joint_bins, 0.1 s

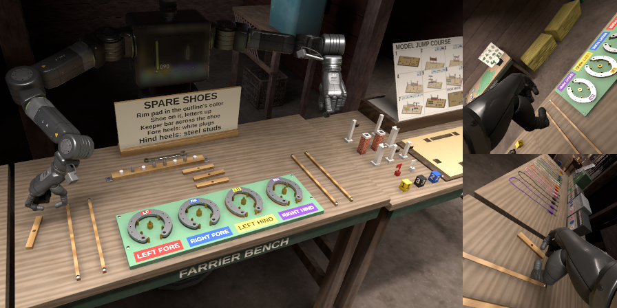R joints 72 62 -85 87 51 -97 121, 457 -503 87, 0 1 -100, -8 -100 -1, 14, tips 17 26 106, 17 67 108, 7 43 74, -10 40 66, -21 39 60. L joints 81 65 -60 91 84 -75 4, 524 365 302, 0 0 -100, -94 34 0, 19, tips 17 -23 107, 17 -71 108, 6 -44 74, -10 -40 66, -22 -39 59. Torso joints 379. Base. Camera 1396 -405 920, -72 37 -59, 40 91 7

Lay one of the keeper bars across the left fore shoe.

123 126 128 115 129 133 129 39 128 128 128 128 128 128 128 128 128 128 128 128 128 128 128 128 128 128 128 128 128 128 50 128 128 128 128 128 128 128 128 128 128 128 128 128 128 128 128 128 128 128
